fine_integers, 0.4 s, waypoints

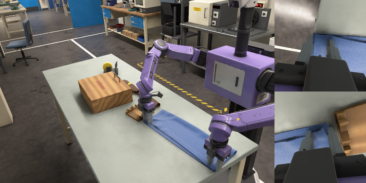R 563 -159 901, -1 3 -100, 5 -100 -3, 34. L 511 278 902, 0 -3 -100, 6 -100 3, 34. Base. Camera 1082 708 1644, -42 -77 -48, -86 51 -8
56306,-15945,90082,-31103,-730,77,3432,51063,27797,90184,31094,938,-41,3364,0,0,0

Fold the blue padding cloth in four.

56314,-16141,93042,-31038,-675,-84,3430,51070,28004,93123,31061,840,157,3357,-1,-1,-4
